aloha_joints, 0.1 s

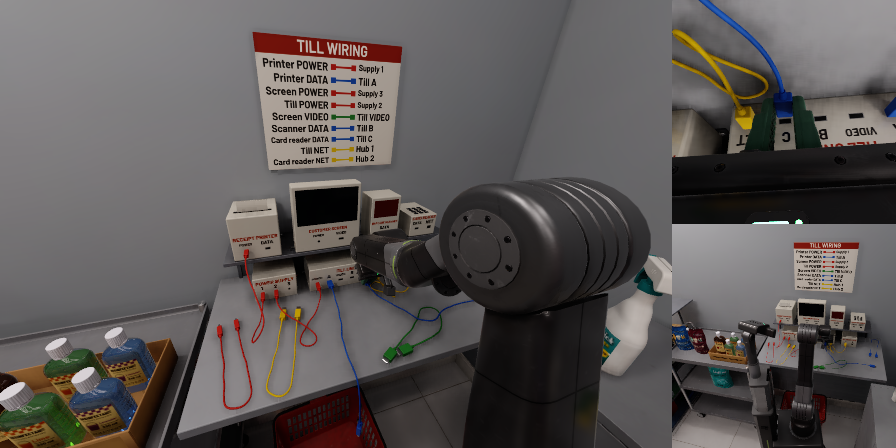R joints -76 27 86 0 37 0, 265 542 960, 13 49 -86, -97 25 0, 16. Torso joints 350. Base. Head 60 24. Camera -123 82 1426, 46 79 -41, 86 -51 0
[-1.319, 0.463, 1.501, 0.003, 0.641, 0.000, 0.14, 0.350, 0.000, 0.000, 0.000, 1.041, 0.419]

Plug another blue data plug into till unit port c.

[-1.316, 0.484, 1.471, 0.006, 0.650, -0.005, 0.00, 0.350, 0.000, 0.000, 0.000, 1.038, 0.420]
